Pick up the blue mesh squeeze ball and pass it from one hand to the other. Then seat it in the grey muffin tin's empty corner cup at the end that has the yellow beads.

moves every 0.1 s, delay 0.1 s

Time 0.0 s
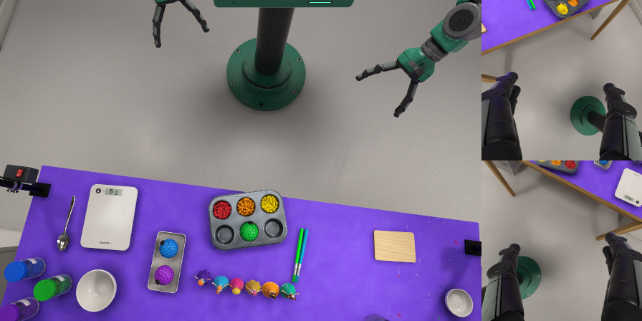C578 R454684383514583446408491463126t500425646i512574647m488574647e449594475 L597690337455584469426484566126t500575645i512426647m488426647e629601415

hold
R500501496t500506500i500494500m500494500
R499503490499501500500t500512500i500489500m500489500
R498507478497502500500t500511500i500489500m500489500
R496511466495504500500t500509499i500490499m500490499
R495515457494505499500t500507500i500489500m500489500
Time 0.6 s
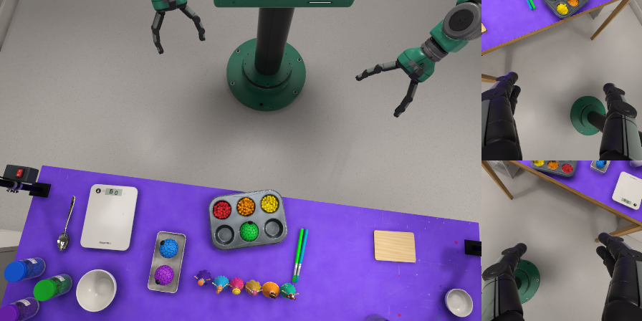C578 R453685378513582444407490464111t500436646i512563647m488563647e448594470 L597690337455584469426485566126t500575645i512426647m488426647e629601415

R494515451493505500500t500506500i500489500m500489500
R495517448493506500500t500506500i500488500m500488500
R495517447493506500500t500506500i500496500m500496500
R494516447492506500500t500507500i500496500m500496500
R494516448492506500500t500508500i500497500m500497500
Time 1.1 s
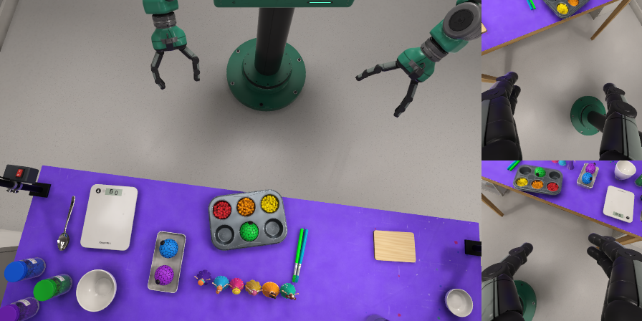C578 R450694349508575434404489475085t500446646i512548647m488548647e445601446 L597690337455584469426485566126t500575645i512426647m488426647e629601415

R494517448492506500500t500501500i500495500m500495500
R495517448492506500500t500514500i500484499m500484499
R495517448492506501500t500502500i500499500m500499500
R494515447492506501500t500508500i500497500m500497500
R494517448493506500500t500496499i500507500m500507500
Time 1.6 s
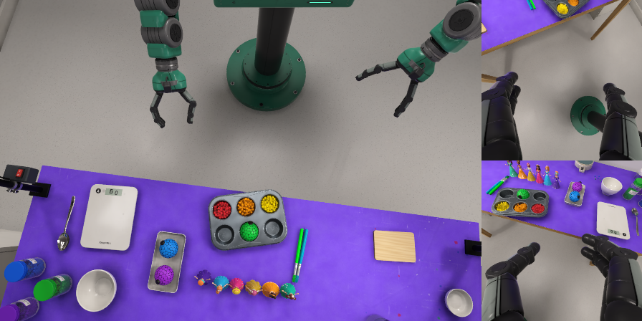C578 R447702323502567426402487486064t500457646i512538646m488538646e445612421 L597690337455584469426485566126t500575645i512426647m488426647e629601415

R494516447492506500500
R494517447492506500500
R495517448492506500500
R494516447492507500500
R495517447492507500500e517534457
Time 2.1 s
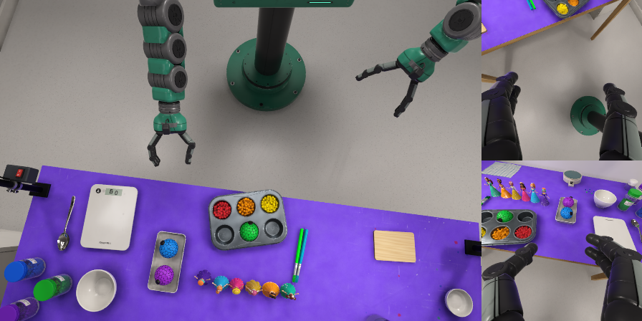C578 R444711292494556418401487498075t500453645i512545647m488545647e447628398 L597690337455584469426485566126t500575645i512426647m488426647e629601415

R495516448492506500500
R495518447493505500500
R495519449493505500500
R493521453494505501500
R491523454495505501500
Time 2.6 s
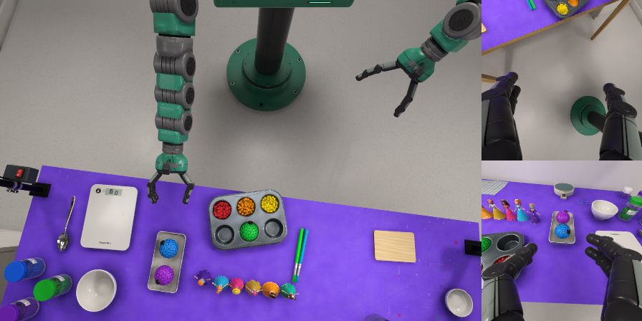C578 R442721264487547413401489509075t500453645i512545646m488545646e457649378 L597690337455584469426485566126t500575645i512426647m488426647e629601415

R490526455495504501500
R493527457496503501500 L500500500
R493528463497502500500
R494525470 L500500500
R496519480
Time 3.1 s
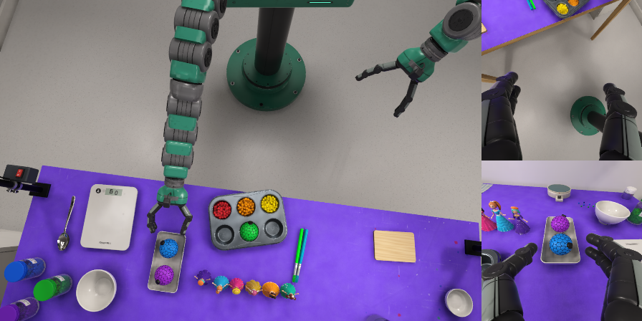C578 R438735242482542411402489515075t500453645i512545646m488545646e464671358 L597690337455584469426485566126t500575645i512426647m488426647e629601415

R499511489
hold
R499501499
hold
R499500500
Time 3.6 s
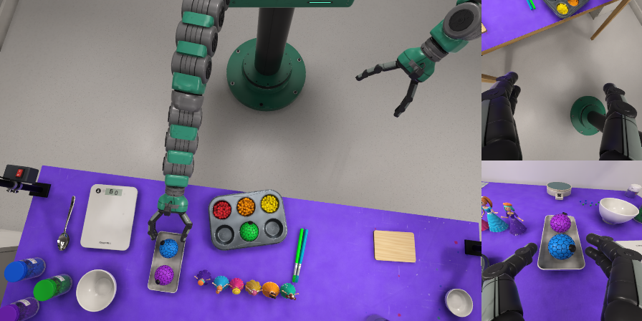C578 R437739238482542411402489515075t500453645i512545646m488545646e463680354 L598690337455584469426485566126t500575645i512426647m488426647e629601415

L500500500
hold
R500501499
R499503495
R497508490
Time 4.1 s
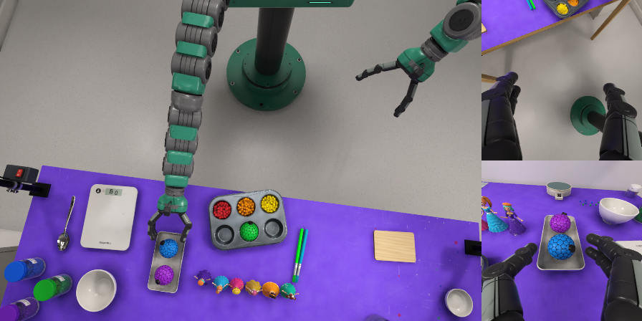C578 R437739237482541411402489515075t500453645i512545646m488545646e463681354 L597690337455584469426485566126t500575645i512426647m488426647e629601415

R496515485
R496519484
R497518486
R498515489
R498508492
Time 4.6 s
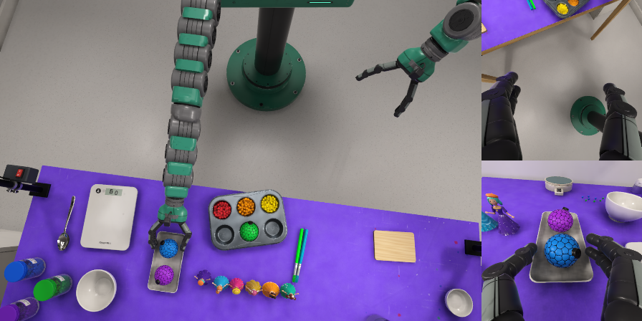C578 R435747230481542411402489515075t500453645i512545646m488545646e459697351 L598690337455584469426485566126t500575645i512426647m488426647e629601415

R499506496e496525501
Re499510501
R499499499
hold
R500500500
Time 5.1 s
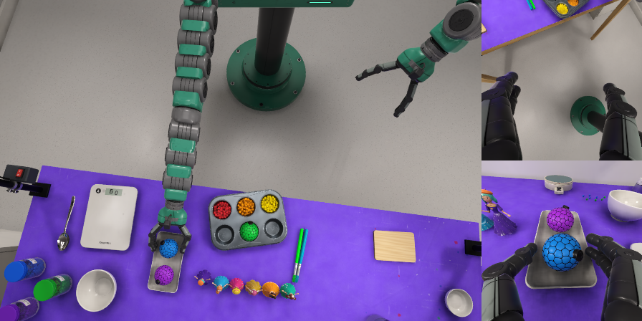C578 R435749228482542411402489515075t500453645i512545646m488545646e457708352 L597690337455584469426485566126t500575645i512426647m488426647e629601415

hold
hold
Rt500505500i500495500m500495500
Rt500511500i500490500m500490500
Rt500513500i500488500m500488500
Rt500512500i500488500m500488500
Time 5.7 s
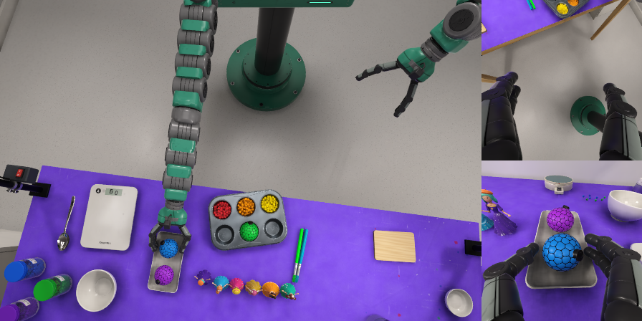C578 R435749228482541411402489515066t500458645i512541647m488541647e457708352 L598690337455584469426485566126t500575645i512426647m488426647e629601415

Rt500512500i500488500m500488500
Rt500505500i500497500m500495500
Rt500506499i500496499m500494499
Rt500511497i500493498m500490498
Rt500514496i500491498m500487497
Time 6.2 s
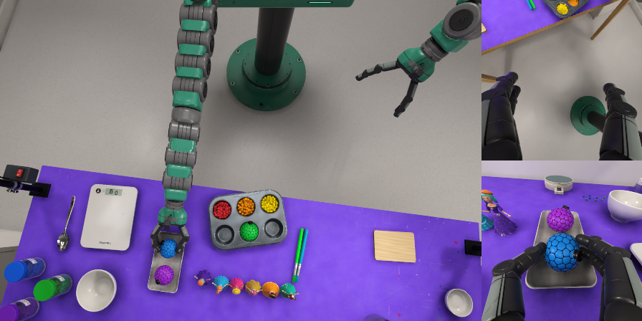C578 R435749228482541411402489515046t500468646i512529646m488533647e457708352 L598690337455584469426485566126t500575645i512426647m488426647e629601415

Rt500512497
Rt500511498i500493499m500489498
Rt500510498m500489498
Ri500494499m500489498
R500499500t500510498i500493499m500489498e500493499 L498500498t500495500i500505500m500505500
R500493501m500489498e501480498 L493501495498502500500
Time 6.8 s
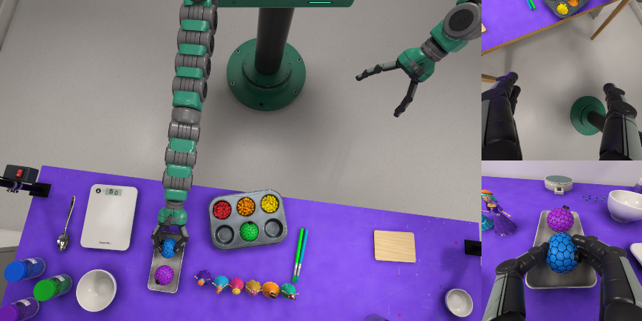C578 R435749228482541411402489515033t500475644i512523645m488528646e457708352 L597690337455584469426485566126t500575645i512426647m488426647e629601415

R501484504t500510497m500489498 L486503489496504500500t500495500i500505500m500505500
R503474508t500510497i500494499m500488498 L476506481494506501500i500501500m500501500
R506464511501499499500 L468507475492507501500t500501500
R514465514502496497500m500489498 L464508473490508501500t500498501i500503501m500503501
R521469515503494496500t500508498i500496499m500491498 L463509472490508502500t500488503i500511502m500511502
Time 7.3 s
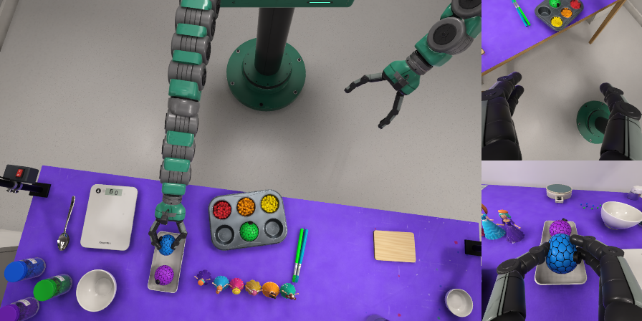C578 R437736232483541411402490514030t500476645i512520646m488526647e458688352 L586692327451580465433491574122t500570646i512431647m488431647e626605408

R524479516503493495500t500507498i500497499e489477519 L467509474491507502500t500499500i500501500m500501500
R526490514503493494500t500506499i500498500m500492499e489493518 L472507479492506501500t500496500i500502500m500502500
R525494512503492494500t500505499m500493499e487502516 L475505481492506501500t500505498i500495499m500495499
R529495513504491494500i500499500e486506517 L472506478491507501500i500497499m500497499
R537494516505488492500t500505499m500493498e485511519 L465508472490508502500
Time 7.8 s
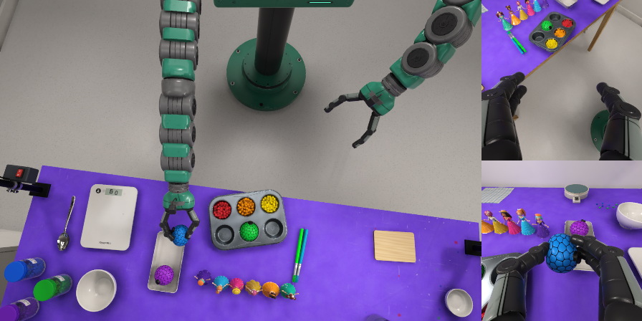C578 R450728240497547412400498502033t500475645i512521646m488528648e455676361 L570695314444573461444502583114t500566646i512435647m488435647e620614398

R543493519505486490500t500504499i500499499m500494498e484517519 L459510468489509502500
R546491520505486489500e485520517 L457510465488509501500
R546493521505486489500i500499500 L457510466488509501500
R545492521505486489500t500508498i500497499m500491498 L457511466488510502500
R544489520504486490500t500511497i500494499m500488498e495515506 L457511467488509502500
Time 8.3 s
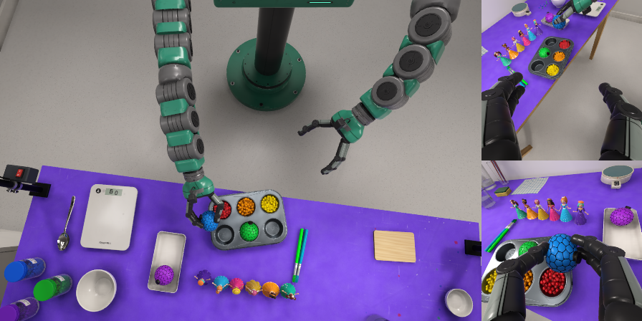C578 R473725251524553419403515481035t500474646i512522646m488529647e449681369 L548700296435564458459517590118t500568646i512433647m488433647e607628383

R544491520504486490500t500512496i500493498m500488497e498509503 L457513467489508501500
R541491518504487490500t500510497e499502501 L459513468490507501500e460533475
R538493517504488491500t500507498i500497499m500491498e501502499 L459515470491506502500e464530473
R533494515504490492500t500505499i500499500m500493499e501501498 L460518471492505502500e468531474
R523495510503493494500t500504499m500494499e501500498 L463519475494503501500
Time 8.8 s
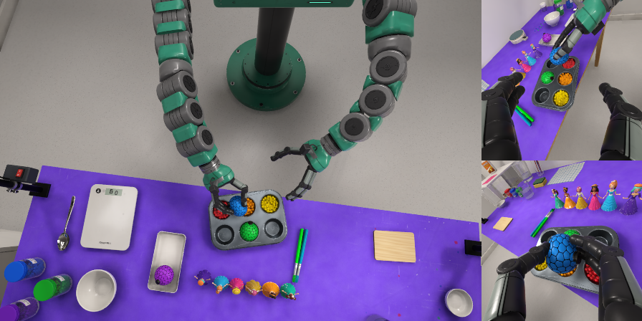C578 R493722260546554430411530464031t500476645i512520646m488527647e449683371 L528706280429556458471531591118t500568646i512433647m488433647e585646369

R514496506502495496500t500504499i500499500e500500498 L468518481497502501500
R507498503t500504499e499501499 L478513488
L487510494
Rt500506498 L494502497
hold
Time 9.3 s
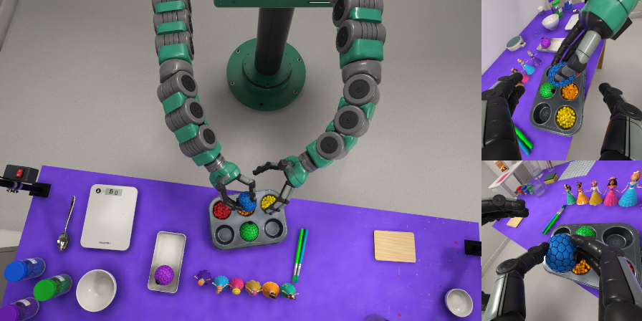C578 R499721263554553435416536459034t500474646i512521646m488528648e450683371 L513714271426553458475535590118t500568646i512433647m488433647e573660361

Rt500507498m500492498 L500501500
Rt500508498i500497499
Ri500496499m500491498 L499501500t500495500i500503500m500503500
Rt500508498 L494504497t500490500i500509500m500509500
Ri500497499 L489509494t500488500i500511500m500511500
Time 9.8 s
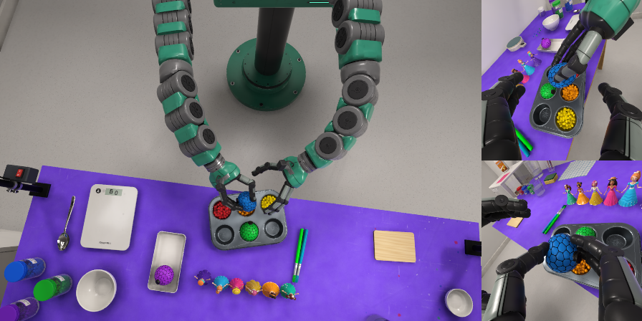C578 R499721263555553435416536459033t500474645i512521646m488528648e450683371 L512714271426553458474536590113t500565646i512435647m488435647e572661361

L484514492i500511500m500511500
Rt500506498i500498499m500492498 L481515490t500494500i500511500m500511500
L482511490499500500500t500496500i500511500m500511500
L487510493t500495500i500511500m500511500
Rt500507498i500497499m500491498 L490506495t500494500i500512500m500512500
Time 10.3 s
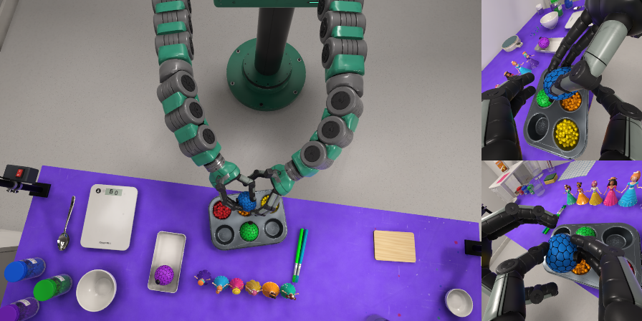C578 R499721263554553435416536459034t500474645i512521646m488528648e450683371 L505720266426554458475535590086t500554646i512451647m488451647e566671357

Rt500509498i500495499m500490498 L494503497t500492500i500512500m500512500
Rt500510498 Lt500491500i500512500m500512500
Rm500490497 L500501500t500491500i500512500m500512500
Rt500507498i500497499 Lt500492500i500506500m500511500
Rt500505499i500498500m500492498 Lt500490500i500506500m500506500
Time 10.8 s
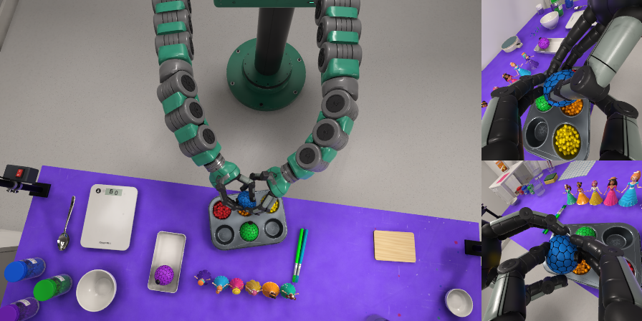C578 R499721263555553435416536459031t500476645i512520646m488527647e450683371 L502722265426553458475536590056t500542646i512469647m488467647e564674356

Rt500504499i500499500m500493499 Lt500488500i500505500m500506500
Rt500504499i500499500m500494499 Lt500488500m500506499
Rt500504499i500500499 Lt500496499i500505499m500508498
Lt500492497i500510497m500513497
Rt500506498i500498499m500491498 Lt500487496i500513496m500516496
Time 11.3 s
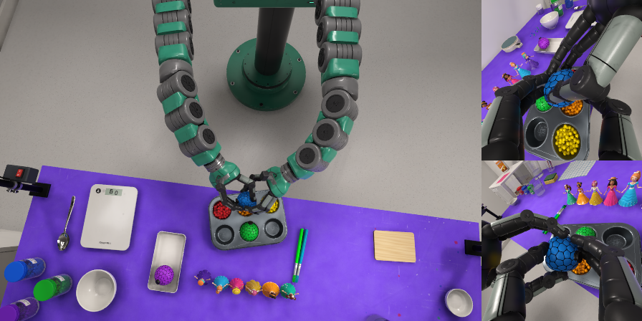C578 R499721263555553435416536459035t500474646i512522646m488529648e450683371 L502722265426553458475536590046t500534646i512473647m488469647e564674356

Rt500509497i500495499m500489497 Li500512497
Rt500513497i500493499m500487497 Li500509498
Rt500515496i500492498m500485496 L500500500i500509499m500512498
Rt500513497i500495499m500487497 Lt500490498
Rt500503498i500504500m500495498 Li500508498
Rt500488500i500517501m500507499 Lt500489498i500508498
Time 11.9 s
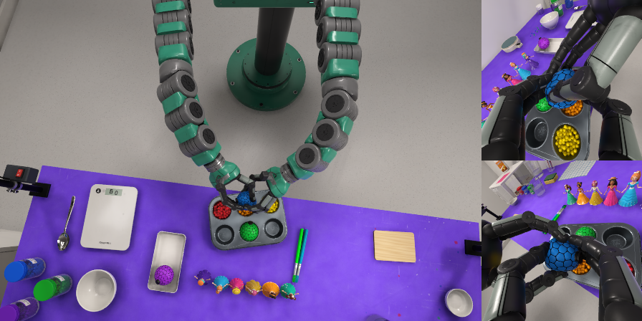C578 R499721263555553435416536459031t500476645i512518646m488528647e450683371 L502722265426553458475536590036t500530645i512478646m488475647e564675356

Rt500482500i500523501m500513499 Lt500490498
Rt500484499i500522500m500512499 Lt500492498i500507498
Rt500488500i500512500m500509500 Lt500494499i500505499m500508498
Rt500496500i500504500m500504500 Lt500496500i500503500m500506499
Rm500501500 Lt500497500i500502500m500505499
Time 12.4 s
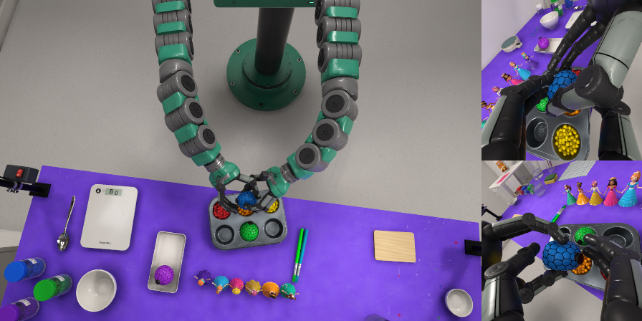C578 R499721263555553435416536459070t500456645i512542647m488543646e450683371 L502722265426553458475536590033t500529645i512481646m488477647e564674356

R500499501t500502500m500499500 L501500499500499500500t500497499i500501499m500504499
R497496505 L504501497500497501500t500497499i500501499
R493493509m500499500 L507502494501494501500
R489489513e490487513 L509502492502492502500t500494499i500502500m500506499
R487487515e489480516 L510501490503491502500t500490498i500505499m500508498
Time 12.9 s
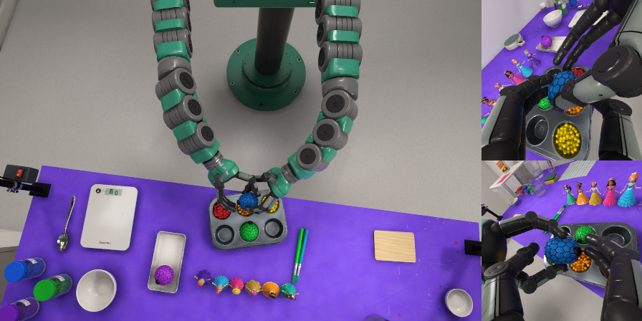C578 R498719265554553435416536459070t500456645i512543647m488543647e448682373 L503723264428553455470535589038t500533646i512479646m488476647e564674356

R487487516500499501500e492474516 L512501489503490502500t500489498i500506499m500510498
R491490514e498471513 L510502492502492502500m500509498
R493492510500500501500e504469510 L507502495501494501500t500493499i500503499m500507498
R495495508e509470507 L505501495501495501500t500495499m500505498
R493494507e511472506 L505500495501495501500t500496499i500501499
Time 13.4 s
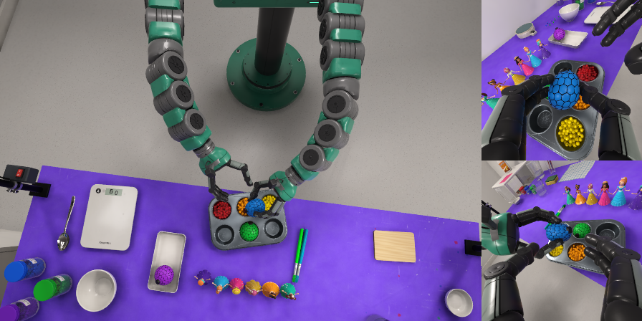C578 R493714272554553435416535459070t500456645i512543647m488543647e446668380 L508724259433552448457530585034t500530646i512481646m488477647e565673356

R493494507500501501500e512475506 L505501495501496501500t500496499i500501500m500505499
R494493507e513477506 L505501496501496501500t500496499m500505499
R495494507500501501500e514479505 L505501496501495501500
R495494507500501501500e514481504 L504501495501495501500t500495499
R493493509499501502500e518479505 L506502494501495501500t500494499i500503499
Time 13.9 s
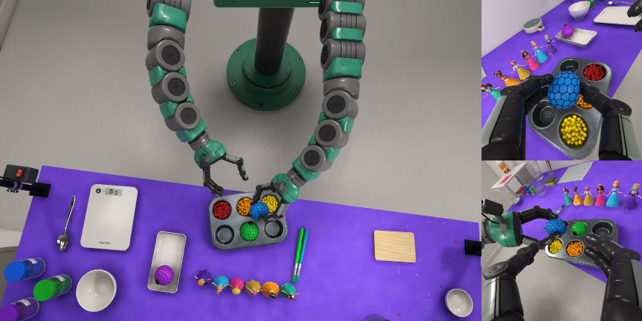C578 R489710276552553434415534460070t500456645i512543647m488543647e452656384 L512725256437552443449527582037t500532646i512479647m488476647e565672357

R492491511499501503500e523476506 L508502493502493501500m500506499
R491490512500502503500e525477507 L508502493502492502500
R492489512499502503500e524479507 L508502493502493502500
R491490512499502504500e524481507 L510504491502492502500
R488488515499503505500e528478507 L514506487503488502500
